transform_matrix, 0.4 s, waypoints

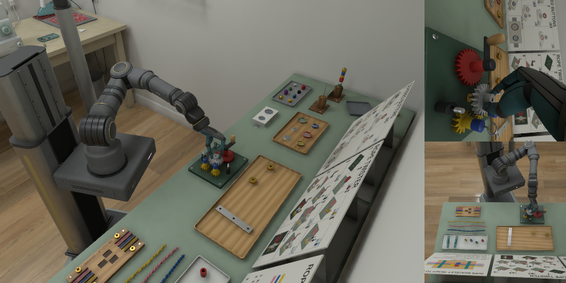R 458 76 67, 9 -45 -89, 98 19 0, 6, tips 13 26 104, 14 52 105, 5 38 53. Base. Camera 629 -724 826, -17 74 -65, 97 23 0
matrix: -0.169 0.982 0.089 0.458 0.874 0.191 -0.448 0.076 -0.456 0.002 -0.890 0.067; gripper: 0.006; thumb: 0.013 0.026 0.104; index: 0.014 0.052 0.105; middle: 0.005 0.038 0.053
base: 0.000 0.000 0.000

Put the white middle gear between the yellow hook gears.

matrix: -0.170 0.981 0.090 0.458 0.874 0.193 -0.447 0.076 -0.456 0.002 -0.890 0.055; gripper: 0.000; thumb: 0.014 0.037 0.101; index: 0.015 0.041 0.101
